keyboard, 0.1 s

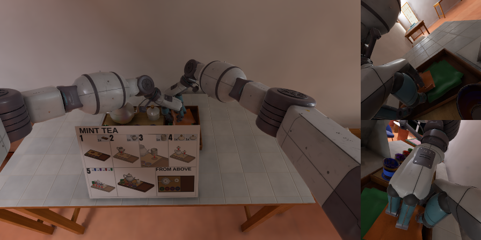R -39 679 664, 3 99 -11, -100 4 5, 18, tips 21 39 153, 30 77 155, 6 77 155. L -30 676 604, 7 99 10, -100 8 -6, 17, tips 21 -39 153, 30 -77 154, 6 -77 154. Base. Head 0 49. Camera 724, 0 75 66, 100 0 0

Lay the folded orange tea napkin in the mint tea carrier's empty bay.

R> r1 z4 index 0 1 0 middle 0 2 0 L> a1 r1 z5 thumb 0 1 0 middle 0 -1 0
